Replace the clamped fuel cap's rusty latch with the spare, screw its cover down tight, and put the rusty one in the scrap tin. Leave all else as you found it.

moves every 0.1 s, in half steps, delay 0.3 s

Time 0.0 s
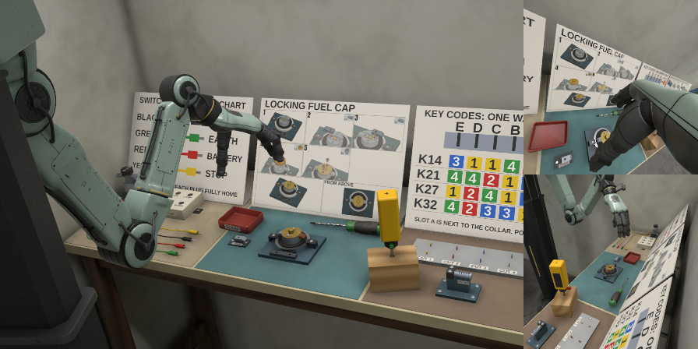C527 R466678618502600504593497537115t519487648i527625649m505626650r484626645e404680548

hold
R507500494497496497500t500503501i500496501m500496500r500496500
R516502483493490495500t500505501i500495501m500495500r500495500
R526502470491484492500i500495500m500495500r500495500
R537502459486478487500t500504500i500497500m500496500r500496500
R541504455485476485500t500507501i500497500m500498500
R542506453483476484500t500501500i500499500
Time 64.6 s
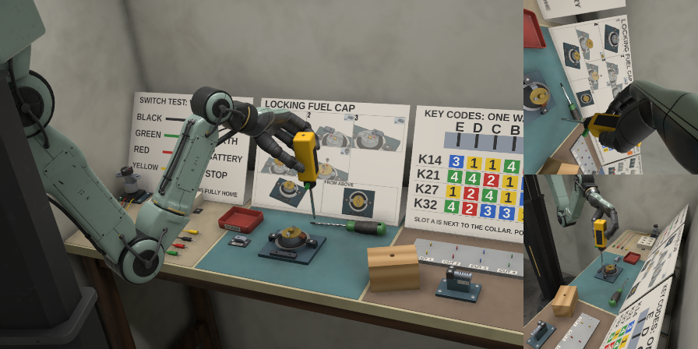C527 R501670594562576480529502596036t520527649i527582650m505582650r484582645e409682538

R572502424500488500500t500536489
R572508424499490497500
R570514428499490497500
R567516431500488500500
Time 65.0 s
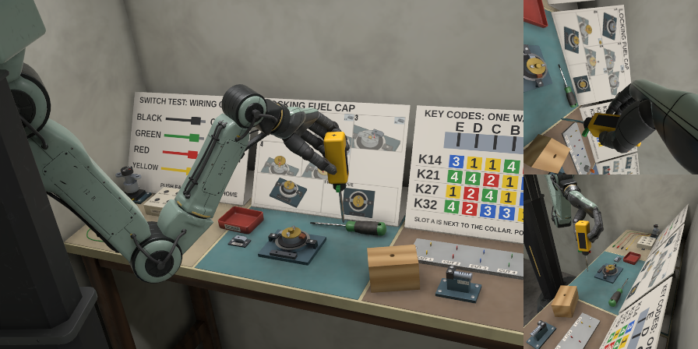C527 R517667578563576486520502598036t520527649i527582650m505582650r484582645e420679533

R560518437500490500500
R541522455501494498500
R521524476
R506514492498500499500
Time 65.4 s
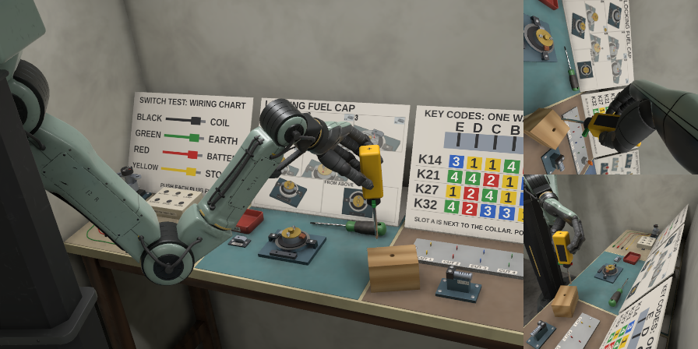C527 R531670565565576491512502599036t519527649i527582650m505582650r484582645e428676526

hold
hold
hold
Rt499536488
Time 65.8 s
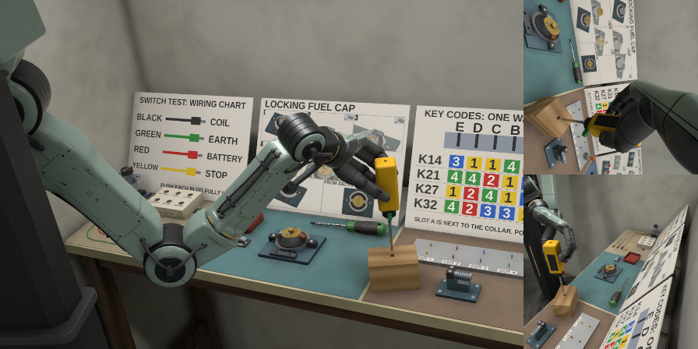C527 R537674558565576493509502600036t519527649i527582650m505582650r484582645e431675523

hold
R497498501500498500500
hold
hold
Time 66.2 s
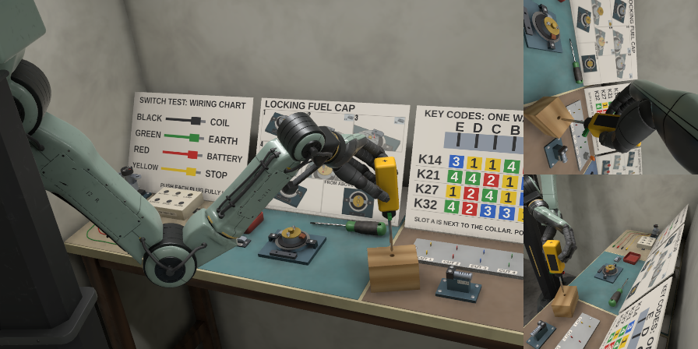C527 R537674558565576493509502600036t519527649i527582650m505582650r484582645e431675523

R499508502503504499500
R498520504503506497500
R497530503
R497536501501502498500
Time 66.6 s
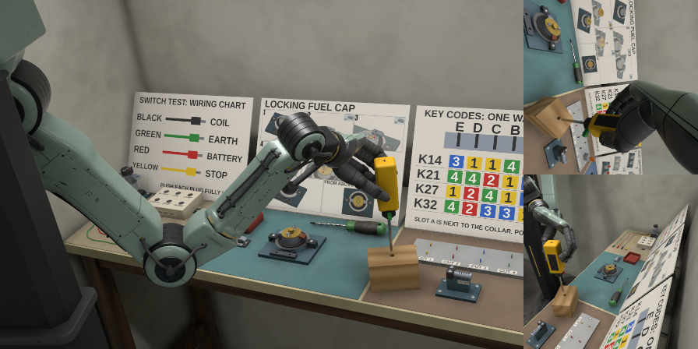C527 R537674558565576493509502600036t519527649i527581650m505582650r484583645e431675523

R498548499
R498560499
R500552500
R498538499
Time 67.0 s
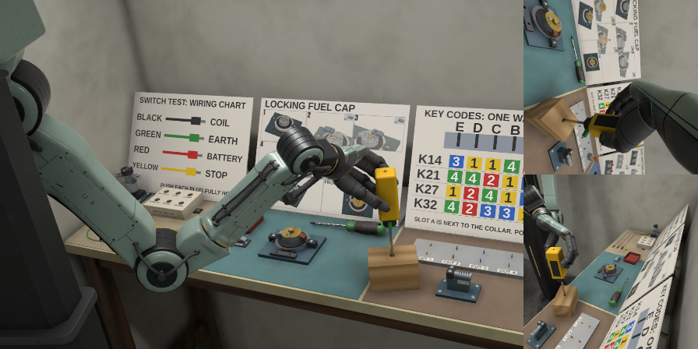C527 R537682559566575492511500599036t518527649i527581650m505582650r484583646e426677523

R498518499
hold
hold
hold
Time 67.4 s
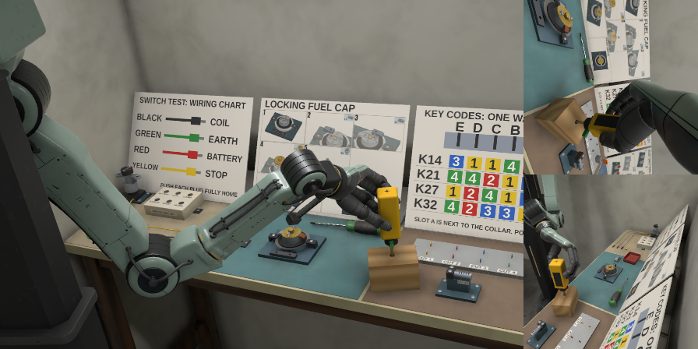C527 R537693558566575492511500599036t518527649i527581650m505582650r484583646e422679522

hold
R500500500t499519496i500489498m500494499r500497499
R500502500t501500500i500499500m500499500r500499500
Rt500499500i500501500m500501500r500501500
R497500501
Rt499501500i500501500m500501500r500502500
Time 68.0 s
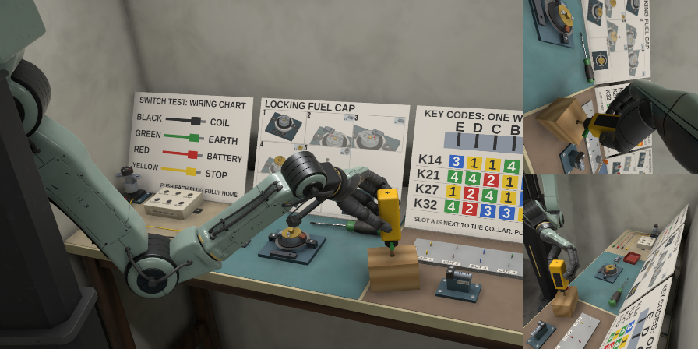C527 R537693558566575492511500599037t519527649i527582650m505583650r484583646e421680522

R498502499t499500500i500501500m500501500r500502500
Rt499496499i500505499m500505499r500505500
R498500499t500494499i500509499m500508499r500508500
R488488502t501492500i500510500m500510500r500510500
R477474503t501492500i500510500m500510500r500510500
